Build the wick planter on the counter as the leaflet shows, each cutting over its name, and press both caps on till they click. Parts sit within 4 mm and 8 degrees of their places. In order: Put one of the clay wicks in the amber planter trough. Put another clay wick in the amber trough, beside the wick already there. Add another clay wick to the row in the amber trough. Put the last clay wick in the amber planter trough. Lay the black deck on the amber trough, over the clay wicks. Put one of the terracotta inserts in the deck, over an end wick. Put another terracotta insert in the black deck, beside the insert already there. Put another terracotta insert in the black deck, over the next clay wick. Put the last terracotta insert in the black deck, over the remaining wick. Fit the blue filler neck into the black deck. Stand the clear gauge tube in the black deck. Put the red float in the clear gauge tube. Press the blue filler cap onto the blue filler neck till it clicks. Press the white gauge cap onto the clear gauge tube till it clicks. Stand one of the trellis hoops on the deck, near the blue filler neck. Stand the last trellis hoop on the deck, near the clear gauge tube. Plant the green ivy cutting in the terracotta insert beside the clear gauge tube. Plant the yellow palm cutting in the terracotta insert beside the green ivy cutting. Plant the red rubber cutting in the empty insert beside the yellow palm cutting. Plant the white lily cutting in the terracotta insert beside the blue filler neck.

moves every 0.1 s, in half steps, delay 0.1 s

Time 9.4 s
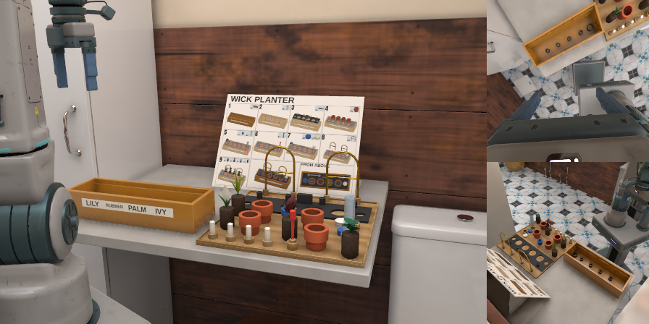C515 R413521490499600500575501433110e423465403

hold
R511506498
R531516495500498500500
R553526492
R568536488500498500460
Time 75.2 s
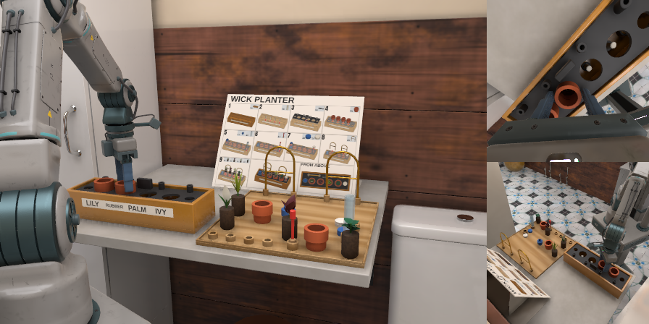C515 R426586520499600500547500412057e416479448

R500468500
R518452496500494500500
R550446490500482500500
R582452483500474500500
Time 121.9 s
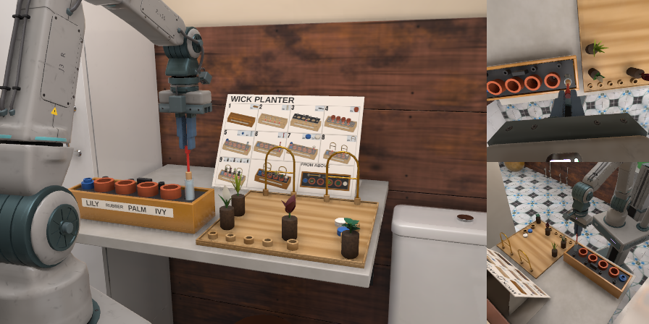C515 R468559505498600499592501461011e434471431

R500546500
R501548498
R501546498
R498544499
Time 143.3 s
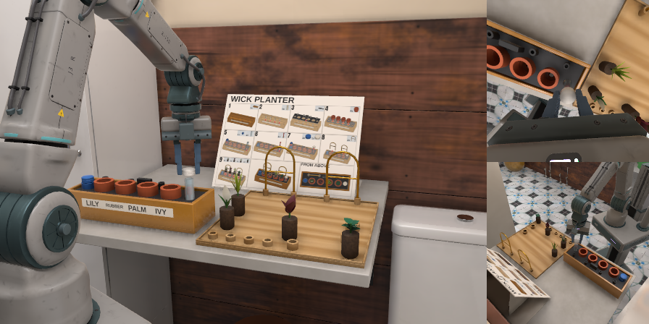C515 R468573505499600500599501512030e437473434

hold
hold
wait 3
R501506498501500498500
R501514498503500500500
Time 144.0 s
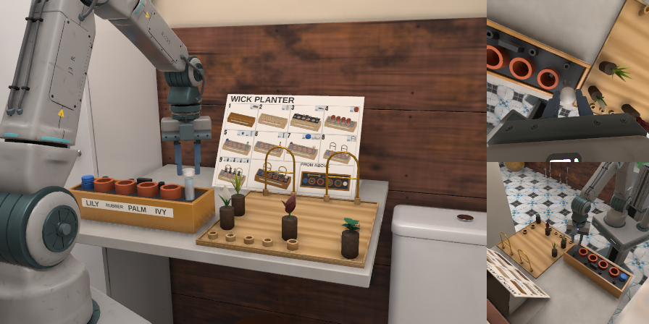C515 R468573505499600500599501512030e437473434

R500516500
R500514500
R500512500
R500510500
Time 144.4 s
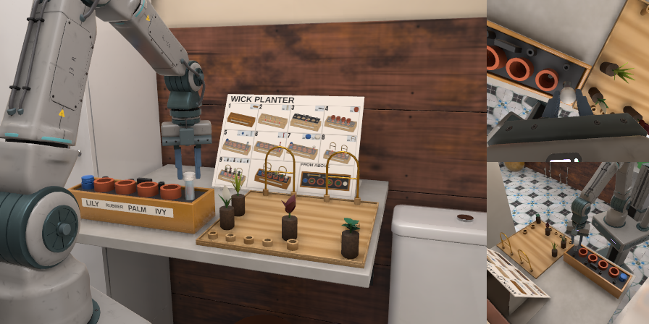C515 R468576505499600501599501512030e438473435

hold
hold
R500506500
R501508498
R501510498
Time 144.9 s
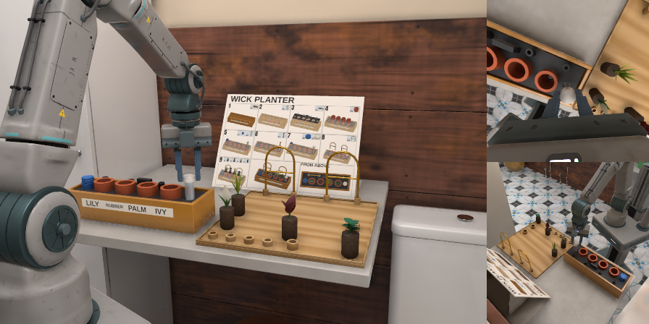C515 R468577505499600501599501512030e438473435

R500512500
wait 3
R501512498
hold
hold
R500508500
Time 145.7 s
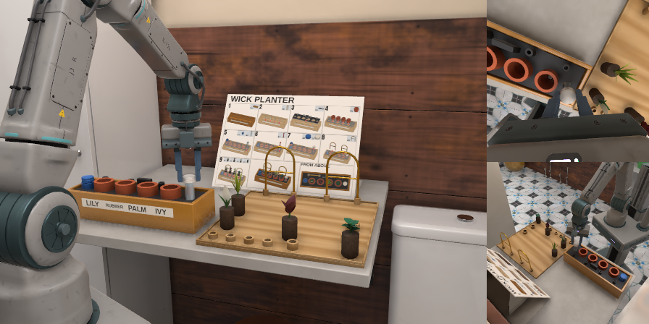C515 R468577505499600501599501512030e438474435

R500506500
R501504498
R501502498500500500511
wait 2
R500500500
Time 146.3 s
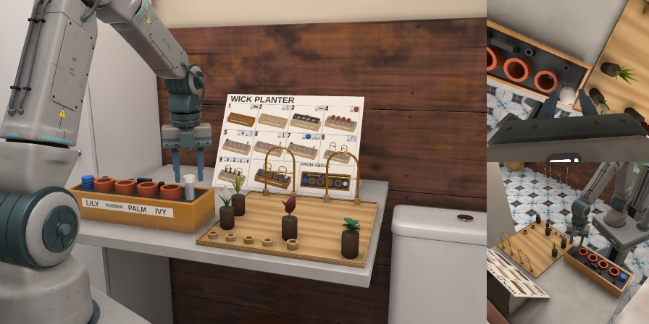C515 R468577505499600501599501512041e438474435

hold
hold
R500480500
R505460504500502500500
R529446521504508501500
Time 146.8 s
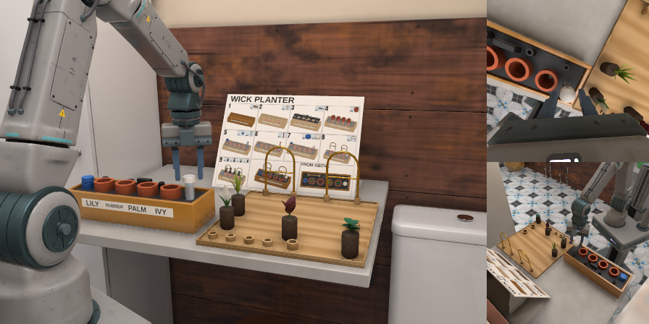C515 R468573505499600501599501512041e438473434

R554446542509512502540
R575454557512516501540
R581462565514520501540
R586472568516522499527
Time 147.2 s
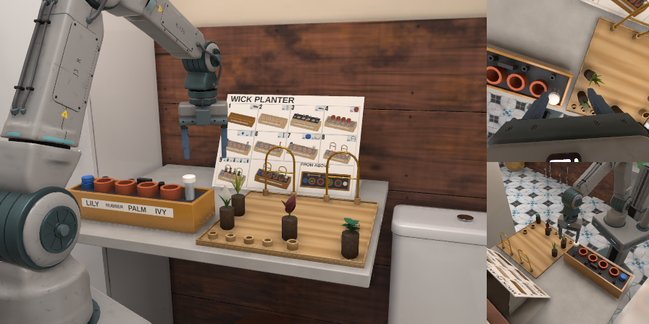C515 R482563516499600509600501500086e443476438

R589476568516522499500
R589478568517520497500
R591480569517520497500
R589484571517522497500
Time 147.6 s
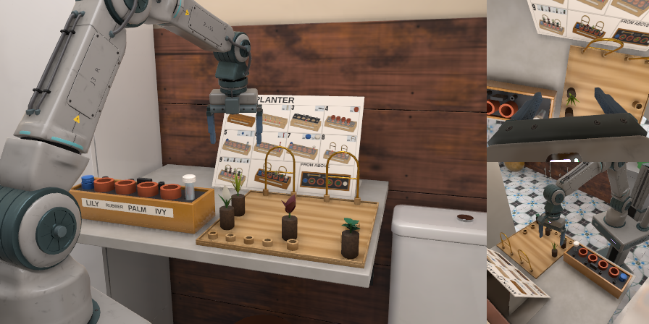C515 R500558530501598520599502485104e451483447

R589488571518522496500
R589494571518522496500
R587500567516520495500
R570520554514516495500
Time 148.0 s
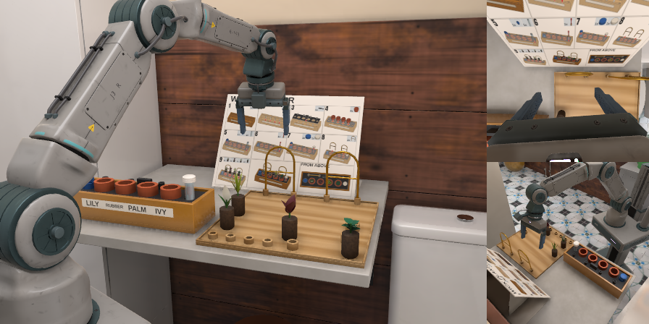C515 R519557544507595530595502470104e462495457

R546534536508512496500
R523532517504506498500
R507524508
R500514500
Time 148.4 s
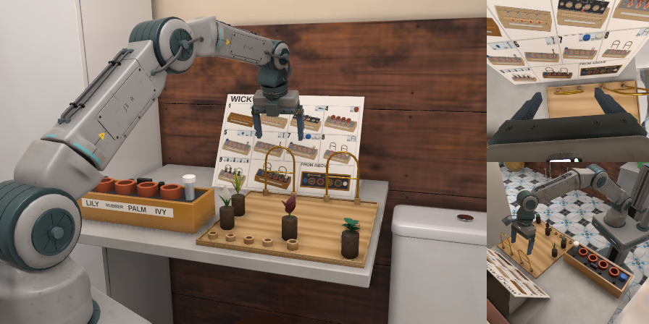C515 R526563549510594533594502465104e465501461

hold
R500502500
R500502500
hold
hold
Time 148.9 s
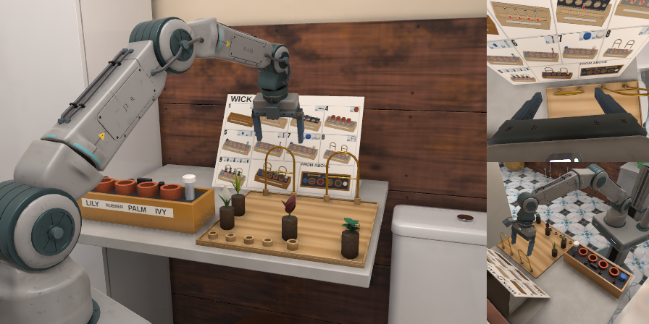C515 R526564549510594533594502465104e465501461

hold
R500516500
R500532500
R500548500501500498500e495504506
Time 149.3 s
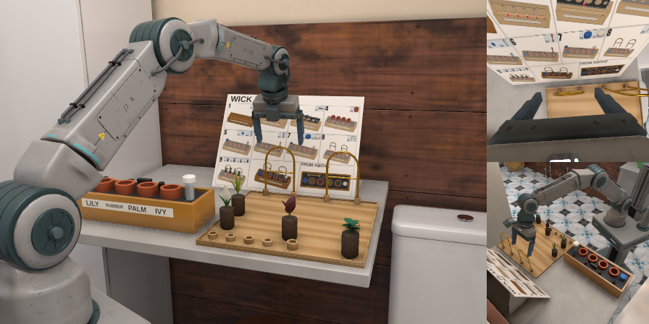C515 R526566549510594533594502465104e465501461

R501550498e497506508
R501554498e501510508
R503554500
R501550498
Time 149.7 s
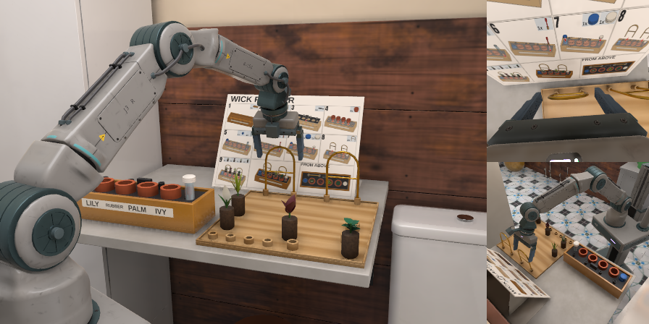C515 R526578549511593534594502465104e465504463

R498542499
R500528500
R500516500
R500506500
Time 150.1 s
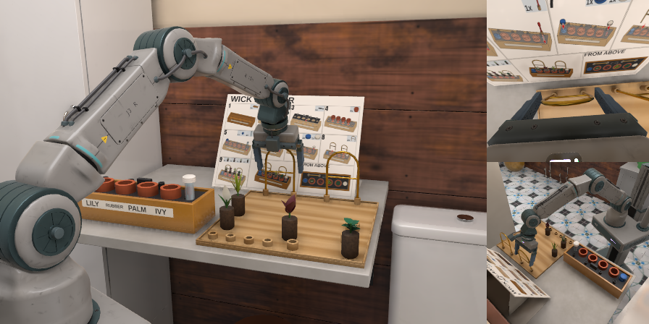C515 R526585549511593534594502465104e466505464

R500502500
R500500500500500500460
R500500500500500500460
R500500500500500500460
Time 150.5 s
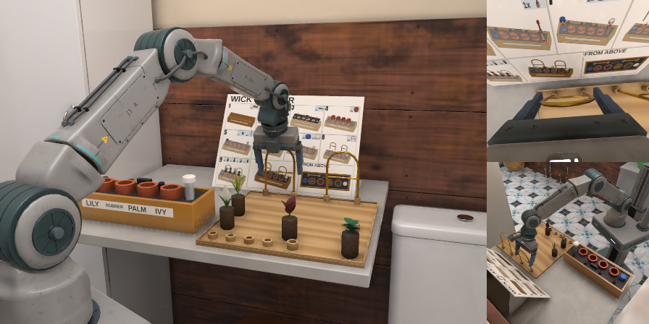C515 R526585549511593534594502465086e466505464

R500500500500500500490
R500500500500500500490
R500500500500500500490
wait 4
R500480500
R496462499
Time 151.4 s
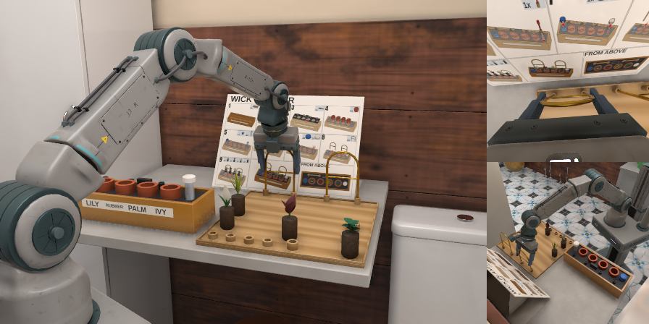C515 R526584549511593534594502465085e466505464

R478446496
R453444493
R423448490502500501500
R401456489
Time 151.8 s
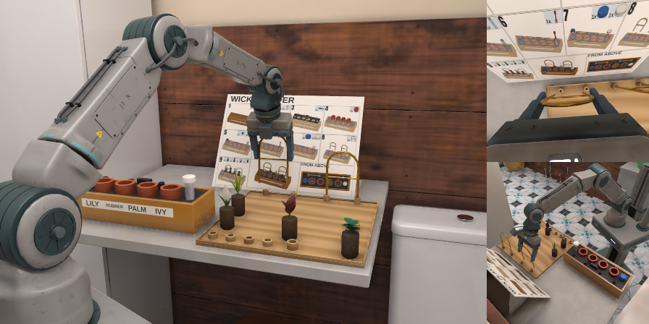C515 R517573548511593534594502465085e459496460

R391464487
R388470487500500500500
R388472487501500498500
R386474486
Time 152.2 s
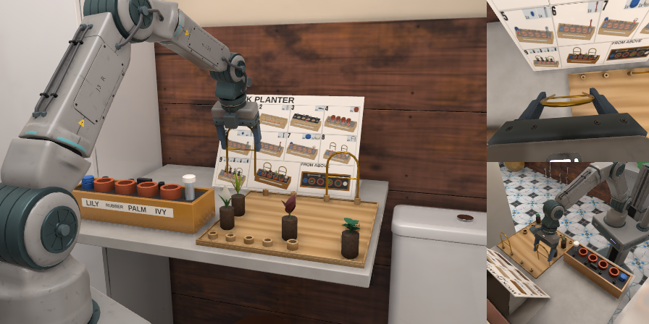C515 R493567545512593535594501465085e445485452

R386476486
R385478487502500501500
R385480487
R386480486
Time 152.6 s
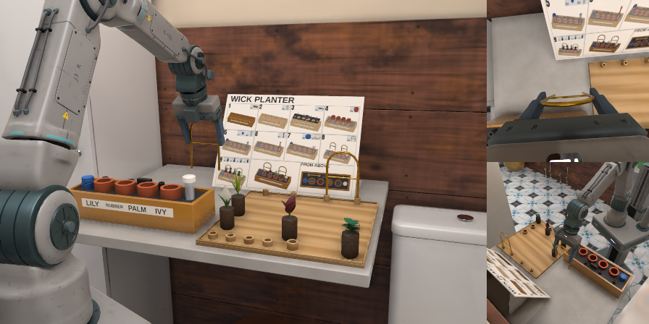C515 R469562542512593536594502465085e433477444

R386480486500500500500
R385482487501500498500
R385484487
R385488487
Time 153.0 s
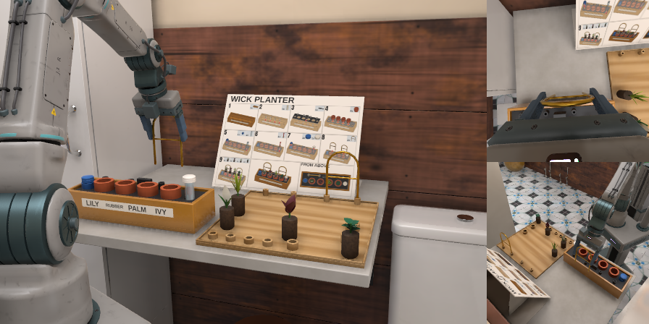C515 R445558539513592536594501465085e423473437

R385492487502500501500
R388498487
R405512487
R430524493500500500500
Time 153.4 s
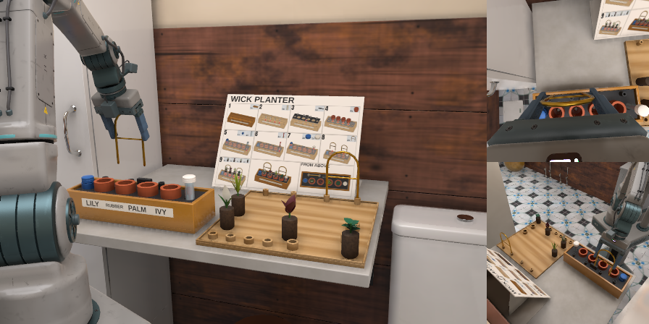C515 R423558537513592537594501465085e417472434

R462528497
R487522498
R501514498
R503508500
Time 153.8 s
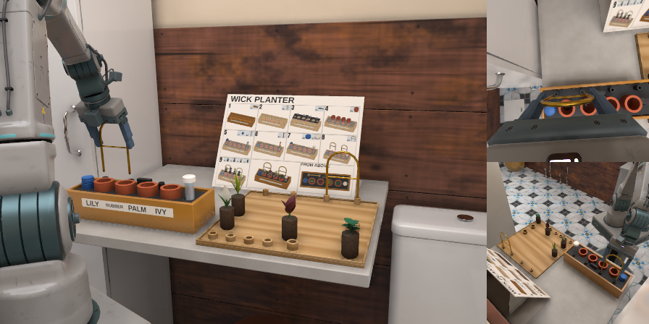C515 R418563536513592537593501465085e415473435

hold
hold
R500500500
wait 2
R500500500501500498500
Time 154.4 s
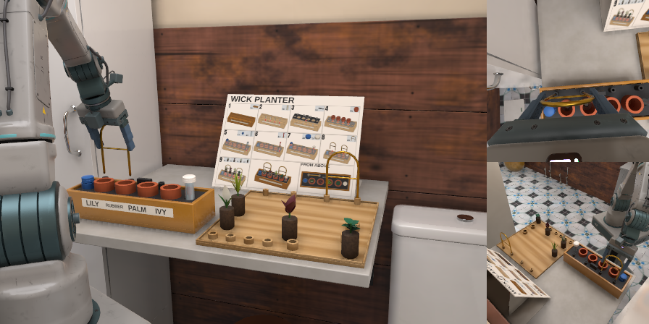C515 R418564536513592537593501465085e415473435

hold
hold
hold
R501506498
R503514500
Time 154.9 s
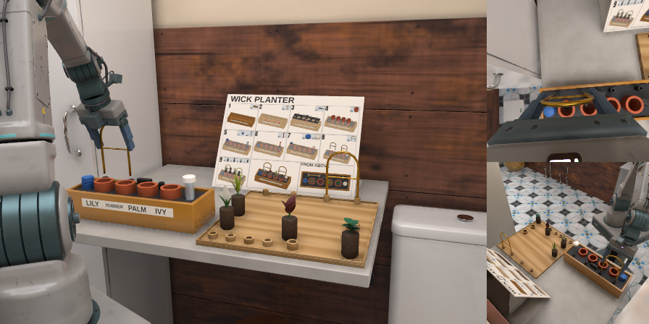C515 R418564536514592537593501464085e415473435

R503516500
R502514501
R500516503497500500500
R502520504494500501500
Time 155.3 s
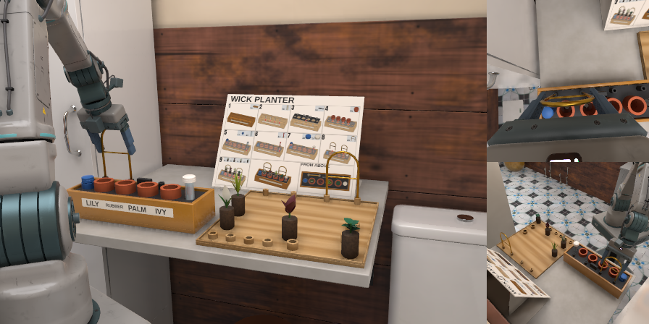C515 R418567536514592537593501464085e414474437

R502520504496500502500
R502514501
R500506500
R500502500
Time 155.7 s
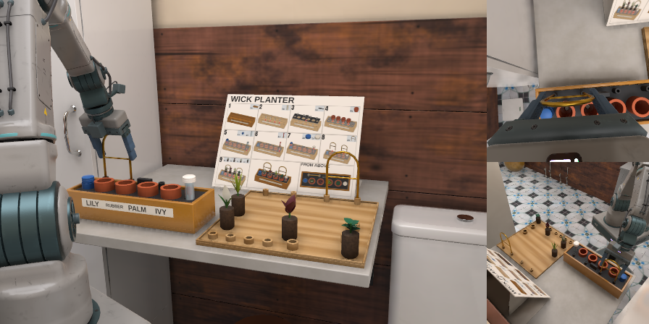C515 R419571537513593535593501464085e414475439

hold
hold
R500502500500500500515
hold
hold
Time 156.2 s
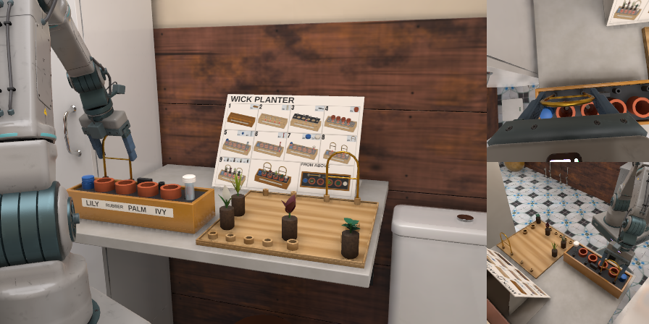C515 R418571537513593535593501464100e414475439

hold
hold
hold
hold
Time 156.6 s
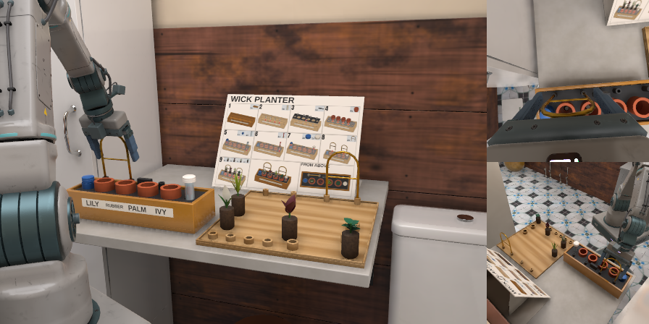C515 R418571537513593535593501464100e414475439

R501478498
R503454500
R506424499
R513410499500500500504
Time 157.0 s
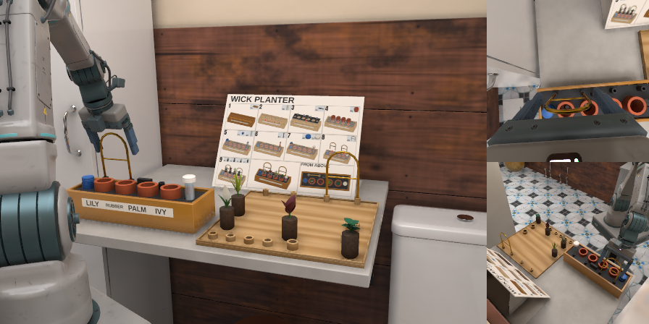C515 R419562537513593535593501465100e416473436

R544416498
R578436495
R602460496503500500500
R610476496
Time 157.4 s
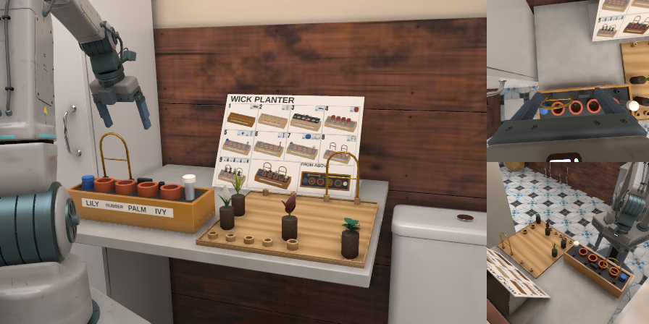C515 R433548536513593536594501465104e421471431

R612486496504500498500
R614492497
R615496495503500500500e523504509
R615500495503500500500
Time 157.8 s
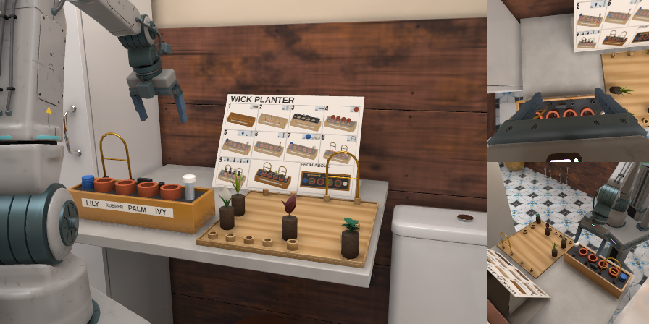C515 R456546536513592538594501465104e426471431

R614502497504500498500
R617504497504502498500
R615506495504500498500
R614506494504500498500
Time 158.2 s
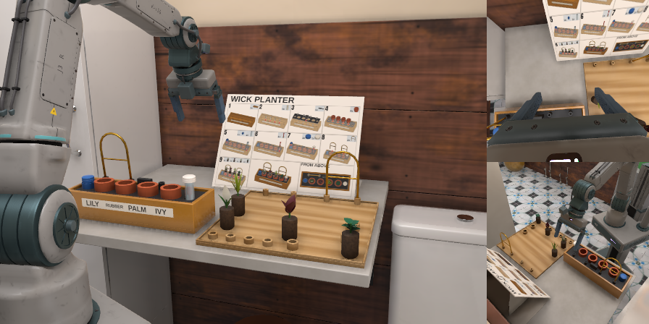C515 R480547535514590541594501465104e433473435

R614508494
R614508497503500500500
R614510497504500498500
R612510496
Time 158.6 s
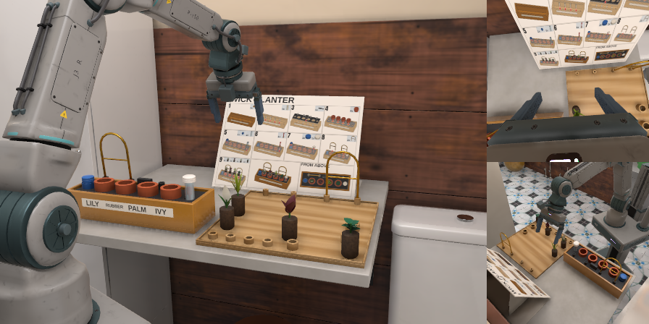C515 R504548534514589543594502465104e444477441

R612510496504500498500
R614512497504500498500
R614514497
R612514496504502498500
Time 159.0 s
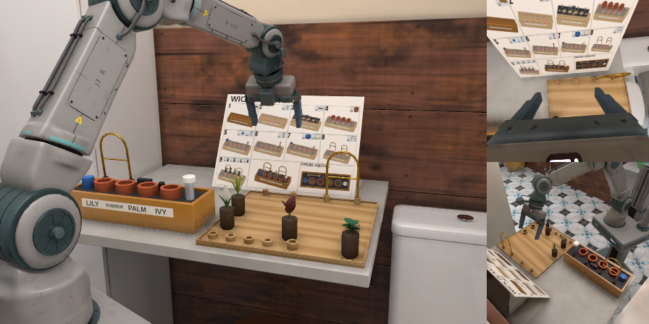C515 R528551534515588545594502465104e458485446

R612516496
R612518496506500499500
R611522497
R606526498504500498500
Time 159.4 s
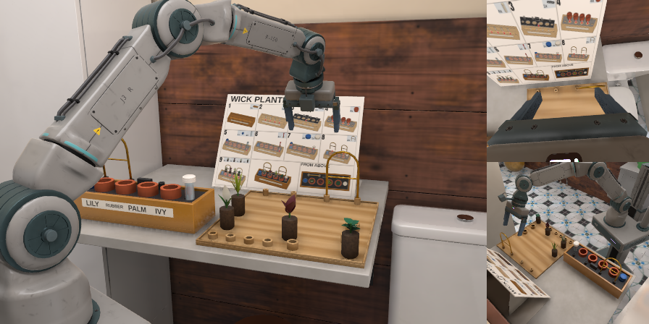C515 R552554533516587547594502465104e474498450

R583534499
R558540498
R530534500503500500500
R510524500
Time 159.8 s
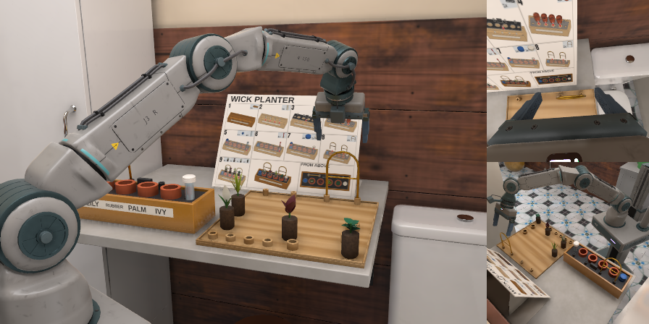C515 R565562532516586548594502465104e485510452

R500512500
R498506499
R500504500
hold
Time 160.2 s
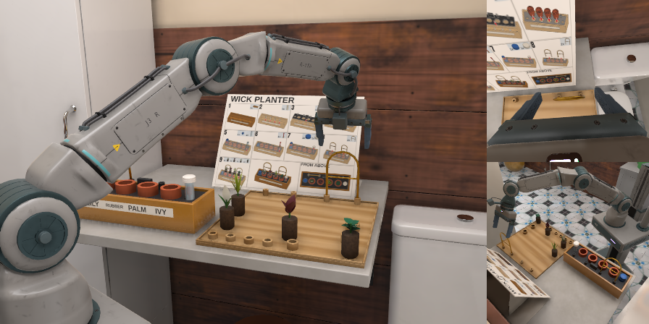C515 R565564532516586549594502465104e485510452

hold
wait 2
R500520500
R500542500e494504508
R500560500e497508510
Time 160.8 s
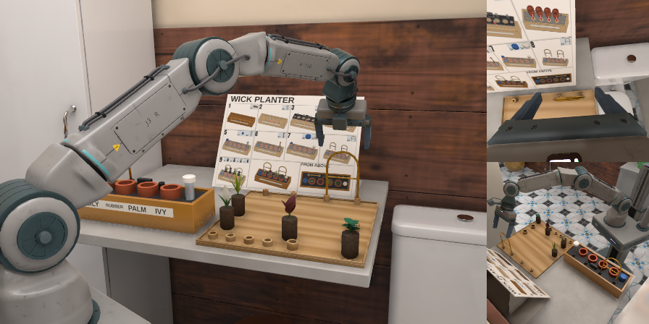C515 R565566532516586549594502465104e484511453

R500564500500500497500e501508506
R500564497e506508502
R500558497500500500500e506512502
R500542500
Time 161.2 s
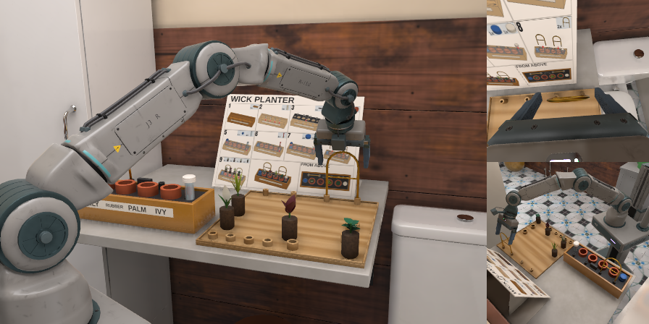C515 R565579532517586549594501465104e485513454

R500526500
R500510500
hold
hold
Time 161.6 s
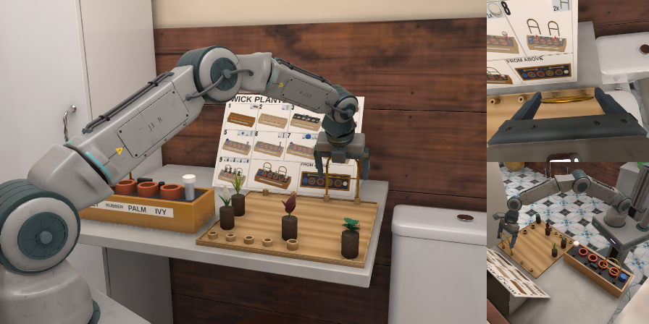C515 R565584532517586549594502465104e486514454

R500500500500500500460
R500500500500500500460
R500500500500500500460
R500500500500500500490
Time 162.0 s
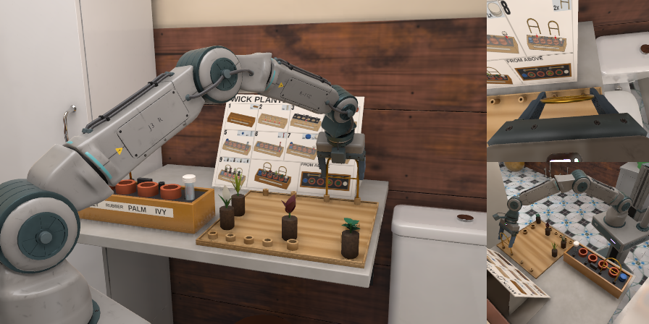C515 R565584532517586549594502465085e486514454

R500500500500500500490
R500500500500500500490
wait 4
R500482500
R498464499
R482448497
R464446496
R435446494
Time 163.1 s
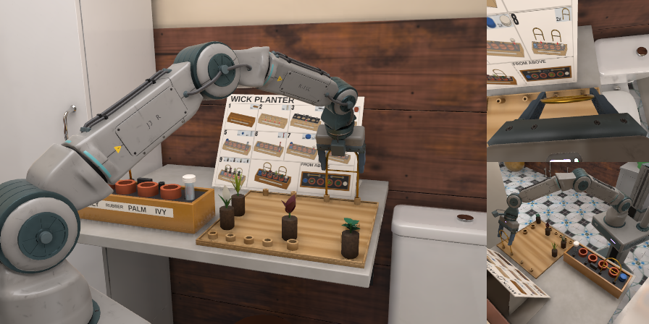C515 R563577532517586549594502465085e482508452

R414452489497500500500
R399458488
R397464489497502500500
R397468489
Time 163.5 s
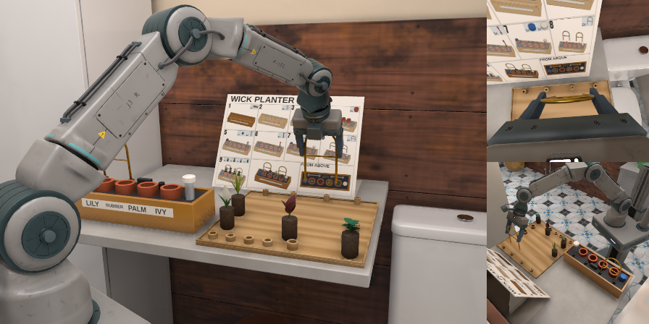C515 R545567530517586548594501465085e467491448

R396470490498500503500
R395472487498500503500
R394474489
R394474489497500500500
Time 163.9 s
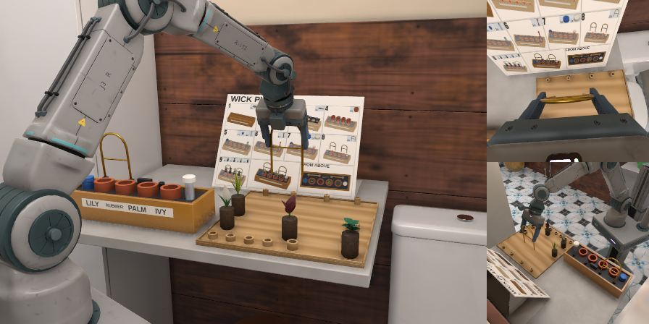C515 R525562528517587547593502464085e456483443

R394474489
R394476489
R394478489499502502500
R393480491498502503500
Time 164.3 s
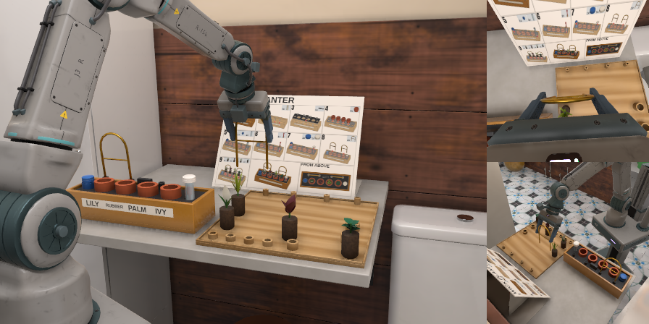C515 R500556526517587546593501464085e439473433

R393482491
R393486491497500500500
R391492489497500500500
R393502491
